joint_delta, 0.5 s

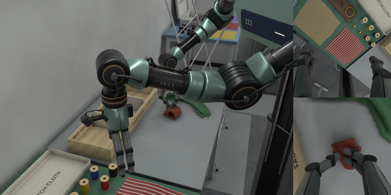R joints -35 46 95 47 -62 -137, 213 -460 54, -7 5 -100, -76 64 8, 6, tips 0 -12 144, 12 10 146, -12 11 146. L joints 45 -17 64 -13 -109 98, 613 96 313, 0 0 -100, 0 -100 0, 126, tips 0 75 145, 12 -74 147, -12 -74 147. Torso joints 940. Base. Camera 733 662 800, -29 -82 -50, -94 34 -1

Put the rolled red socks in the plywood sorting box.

R675453302602286332494t500507498i500494498m500495499 L500500500500500500500 B500500500
